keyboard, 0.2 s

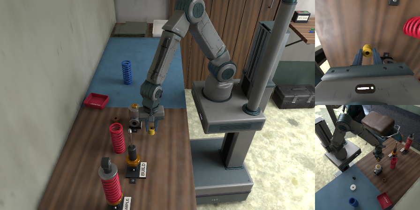R -28 796 757, -1 100 1, -99 -1 -12, 29. Base. Camera 1662, 0 65 76, 100 0 0

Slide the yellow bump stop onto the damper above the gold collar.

> a6 r44 s16 q7 x7
